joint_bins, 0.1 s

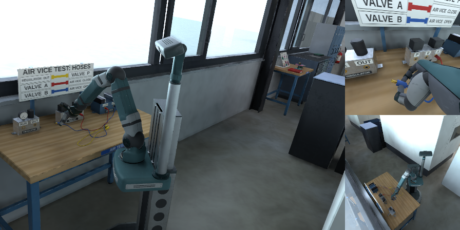R joints 50 21 117 0 55, 453 -413 56, 55 11 -83, -2 -99 -15, 3, tips 18 33 106, 18 58 107, 6 45 63. Torso joints 544. Base. Camera 319 1305 861, -30 -88 -36, -95 27 15

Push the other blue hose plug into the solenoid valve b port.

132 127 124 139 138 1 128 128 128 128 128 128 128 128 128 128 128 128 128
